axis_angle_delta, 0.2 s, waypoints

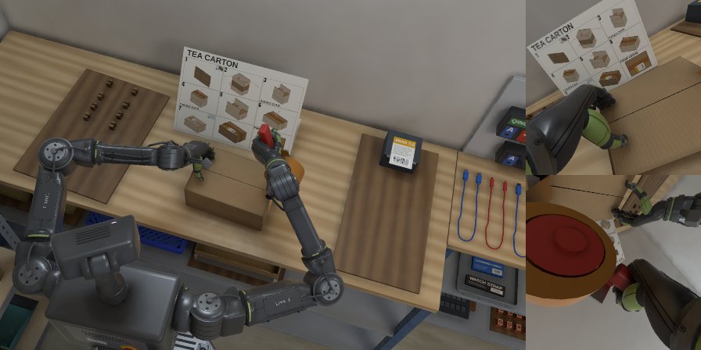R 565 -286 317, 98 -18 -7, 14 90 -41, 0, tips 1 51 116, 19 31 78, 5 41 79, -8 28 77, -19 28 76. L 527 -84 122, 1 -24 -97, -99 11 -4, 68, tips 15 -5 124, 21 -88 125, 4 -88 125, -12 -89 121, -27 -91 109. Base. Camera -348 -345 1582, 52 5 -85, 20 -98 7

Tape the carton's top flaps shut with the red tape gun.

right position: 0.3 1.7 -0.6; rotation: -0.97 0.22 0.00 3.3; thumb: 0.4 1.2 -0.5; index: -0.1 -0.1 -0.6; middle: 0.0 -0.3 -0.7; ring: 0.0 -0.2 -0.6; little: 0.3 -0.1 -0.4
left position: 0.1 0.0 -1.6; rotation: 0.86 -0.50 -0.09 0.5; gripper: 6.6; thumb: -0.1 -0.4 0.1; index: 0.0 0.0 0.0; middle: -0.1 -0.1 0.1; ring: 0.0 0.0 0.0; little: 0.0 -0.1 0.0
base: 0.0 0.0 0.0
